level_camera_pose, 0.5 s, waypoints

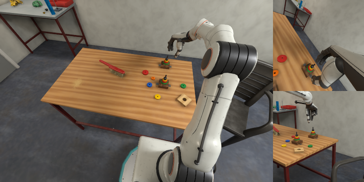R 289 557 774, -2 100 8, -30 -9 95, 59, tips 21 26 177, 34 107 178, 9 106 178, -14 57 94, -30 56 85. Base. Head 12 54. Camera 772, 0 81 58, 100 0 0
R572639444498600508470491595059t500500500i500500500m500500500r500500500l500500500 B500500500 E500500

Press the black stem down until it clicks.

R572638441498600507470493595060l501500500
